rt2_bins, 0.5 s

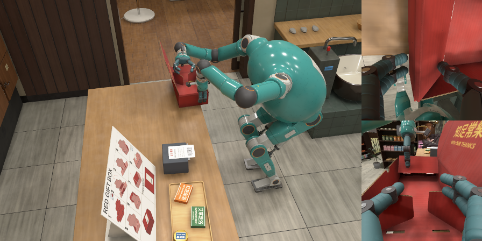R 522 -120 87, 1 100 -7, 100 0 9, 58, tips 0 -37 145, 12 36 147, -12 41 146. L 473 92 59, 2 -31 -95, 3 -95 31, 47, tips 0 34 146, 12 -30 147, -12 -30 147. Base. Camera 741 1617 1218, -8 -75 -65, -99 14 -4

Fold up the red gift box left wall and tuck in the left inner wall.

0 132 128 127 128 121 127 143 128 128 128 128 128 128 128 128 128 128 125 137 116 127 128 159 128 128 128 128 128 128 128 128 128 128 128 128
